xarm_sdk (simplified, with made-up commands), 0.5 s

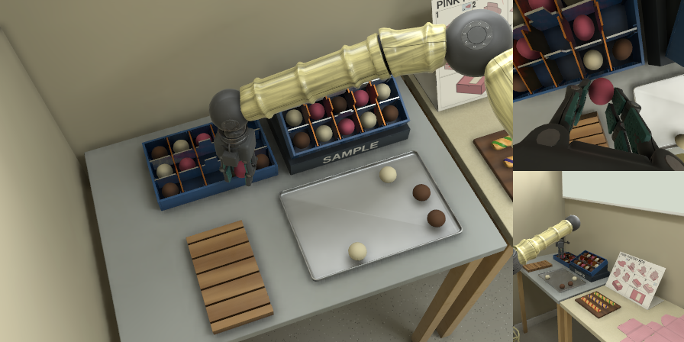R 872 -65 964, -1 0 -100, -87 -48 1, 38. Base. Camera 289 387 2100, 41 -35 -84, -72 -69 -6
arm.set_servo_cartesian([872.1, -64.5, 964.1, 179.6, 0.4, -61.0])
arm.set_gripper_position(292)
base.move(0.0, 0.0, 0.0)

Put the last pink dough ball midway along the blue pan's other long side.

arm.set_servo_cartesian([940.3, -32.9, 946.1, 180.0, -0.2, -57.7])
arm.set_gripper_position(288)
